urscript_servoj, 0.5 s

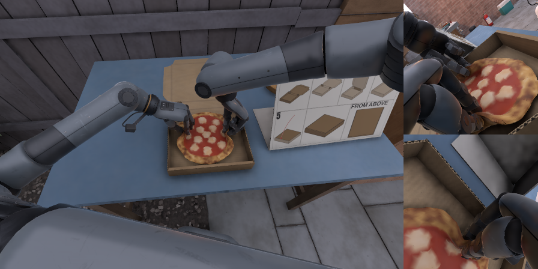R joints 103 27 -106 93 110 -83 147, 489 1 842, -35 22 -91, 21 -93 -30, 0, tips 15 43 125, 24 56 126, 6 56 125, -14 43 56. L joints 7 58 -18 124 95 -57 -46, 455 137 841, 6 -31 -95, -20 93 -31, 0, tips 16 -33 124, 24 -48 124, 6 -48 125, -14 -43 57. Torso joints 601. Base. Head 12 56. Camera 119 14 1344, 55 11 -83, 20 -98 0
servoj([1.8001, 0.4696, -1.8564, 1.6302, 1.9239, -1.4472, 2.5673]) # right
rq_move(255) # right
set_thumb([0.015, 0.043, 0.125]) # right
set_index([0.024, 0.056, 0.126]) # right
set_middle([0.006, 0.056, 0.125]) # right
set_ring([-0.014, 0.043, 0.056]) # right
servoj([0.1169, 1.0105, -0.3138, 2.1651, 1.6520, -0.9933, -0.7950]) # left
rq_move(255) # left
set_thumb([0.016, -0.033, 0.124]) # left
set_index([0.024, -0.048, 0.124]) # left
set_middle([0.006, -0.048, 0.125]) # left
set_ring([-0.014, -0.043, 0.057]) # left
set_torso([0.601])
set_base([0.000, 0.000, 0.0000])
set_head([0.2022, 0.9798])

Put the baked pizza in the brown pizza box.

servoj([1.7942, 0.4468, -1.8682, 1.6134, 1.9146, -1.4569, 2.5763]) # right
set_thumb([0.018, 0.058, 0.120]) # right
set_index([0.023, 0.047, 0.122]) # right
set_middle([0.006, 0.049, 0.122]) # right
set_ring([-0.013, 0.043, 0.056]) # right
servoj([0.1314, 1.0167, -0.3388, 2.1626, 1.6187, -0.9991, -0.7736]) # left
set_thumb([0.018, -0.048, 0.120]) # left
set_index([0.023, -0.043, 0.122]) # left
set_middle([0.006, -0.042, 0.121]) # left
set_ring([-0.013, -0.042, 0.056]) # left
set_base([0.000, 0.000, -0.0005])
